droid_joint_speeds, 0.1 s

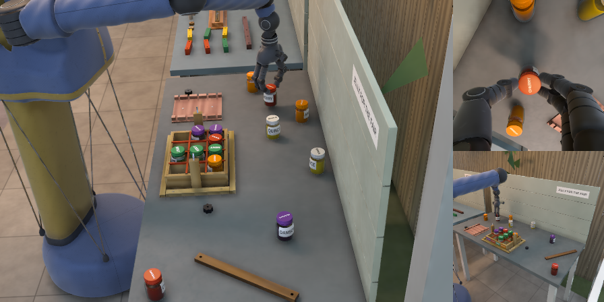R joints 101 -1 -113 80 -68 15 -61, 786 188 98, 0 0 -100, -61 -79 0, 36, tips 0 -29 176, 15 29 178, -15 29 178. Torso joints 694. Base. Camera 1214 -1734 1185, -25 78 -58, 96 27 -6

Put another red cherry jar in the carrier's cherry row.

[0.19, 0.31, 0.14, 0.45, -0.12, 0.01, 0.17, 0.86, 0.000, 0.000, 0.000, 0.000, 0.000, 0.000, 0.000, 0.000, 0.000, -0.001, 0.000, 0.000, 0.00]
